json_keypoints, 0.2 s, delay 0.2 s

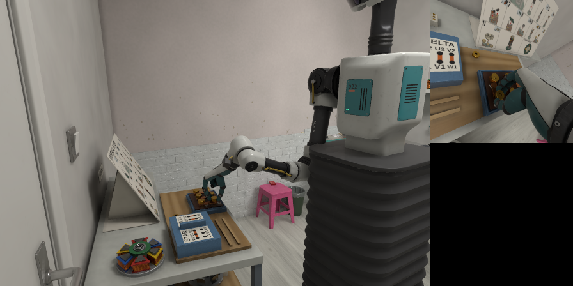R 423 -300 62, 1 1 -100, 64 -77 0, 17, tips 15 31 124, 24 63 125, 5 64 124, -10 43 56, -22 42 51. Base. Camera 832 555 493, -43 -88 -23, -90 44 -3
{"arm": {"points": [421.9, -300.8, 181.7, 410.8, -285.2, 61.7, 434.6, -314.1, 61.6], "thumb": [14.6, 30.9, 123.8], "index": [23.5, 63.1, 125.0], "middle": [5.5, 63.6, 124.4], "ring": [-10.2, 42.8, 56.1], "little": [-21.9, 41.9, 50.8]}, "base": [0.0, 0.0, 0.000]}

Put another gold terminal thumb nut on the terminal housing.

{"arm": {"points": [423.7, -300.5, 180.1, 427.7, -289.3, 60.1, 422.1, -311.1, 60.0], "thumb": [15.2, 39.5, 121.6], "index": [22.7, 58.5, 123.8], "middle": [5.5, 59.5, 123.4], "ring": [-10.5, 42.3, 55.8], "little": [-21.5, 41.6, 51.1]}, "base": [-0.2, 0.2, 0.000]}
